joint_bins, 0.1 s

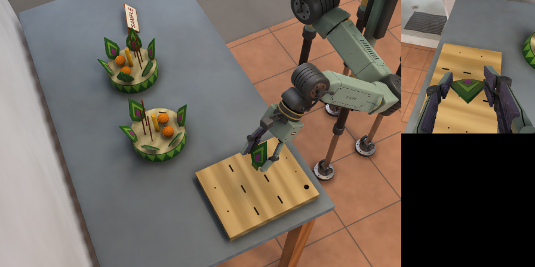R joints -102 72 57 117 105 91 -16, 621 364 897, 60 12 -79, 19 -98 0, 55. Torso joints 553. Base. Camera 933 844 1913, -17 -51 -84, -90 42 -7

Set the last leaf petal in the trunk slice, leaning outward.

137 133 129 135 134 134 104 117 128 128 128 128
